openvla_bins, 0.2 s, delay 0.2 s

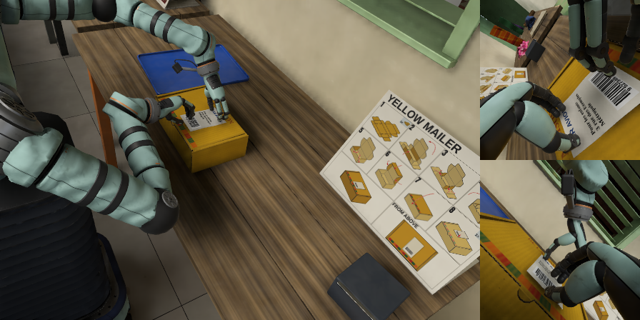R -156 -118 1041, 33 42 85, 75 -66 3, 14, tips 13 26 104, 18 52 105, 4 52 105. L -70 -140 1091, -1 66 75, -56 -63 55, 38, tips 13 -14 104, 18 -65 105, 3 -64 105. Base. Camera 776, 12 -70 -70

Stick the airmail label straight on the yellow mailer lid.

137 130 105 128 128 128 43 128 128 128 128 128 128 128 128 128 120 128 121 128 128 128 108 128 128 128 128 128 128 128 128 128 128 128 128
